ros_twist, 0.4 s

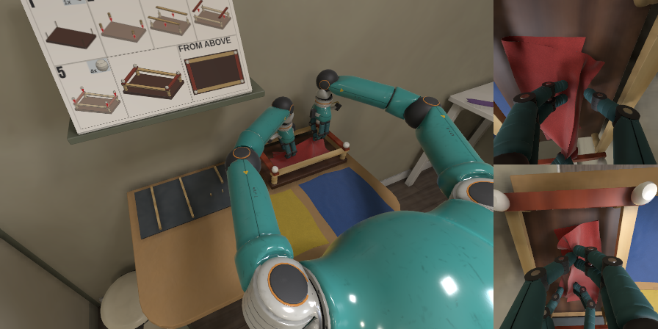R 620 -212 103, 0 -2 -100, -100 -6 0, 0, tips 0 -8 146, 12 4 148, -12 4 148. L 638 -90 52, 11 -21 -97, 99 3 11, 23, tips 0 21 146, 12 -20 147, -12 -20 147. Base. Camera -29 322 719, 68 -24 -69, -36 -93 -3

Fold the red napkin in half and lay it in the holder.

right_twist: {linear: {x: 0.000, y: 0.000, z: 0.000}, angular: {x: 0.00, y: 0.00, z: 0.00}}
right_gripper: {position: 0.000}
right_thumb: {thumb_x: 0.000, thumb_y: 0.000, thumb_z: 0.000}
right_index: {index_x: 0.000, index_y: 0.000, index_z: 0.000}
right_middle: {middle_x: 0.000, middle_y: 0.000, middle_z: 0.000}
left_twist: {linear: {x: -0.002, y: 0.000, z: -0.007}, angular: {x: 0.00, y: 0.00, z: 0.00}}
left_gripper: {position: 0.021}
left_thumb: {thumb_x: 0.000, thumb_y: -0.005, thumb_z: 0.000}
left_index: {index_x: 0.000, index_y: 0.008, index_z: 0.000}
left_middle: {middle_x: 0.000, middle_y: 0.005, middle_z: 0.000}
cmd_vel: {linear: {x: 0.000, y: 0.000}, angular: {z: 0.000}}
